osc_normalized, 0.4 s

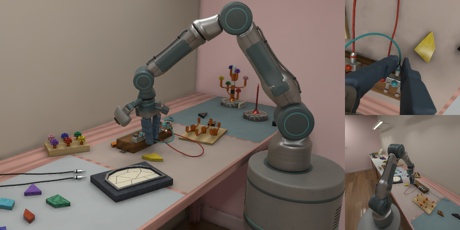R 509 188 49, -2 -16 -99, 8 98 -16, 12. Base. Camera -300 1431 604, 48 -83 -29, -86 -51 3

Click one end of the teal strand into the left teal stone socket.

[-0.024, 0.002, -0.016, -0.139, -0.003, -0.001, 0.73, 0.000, 0.000, 0.000]
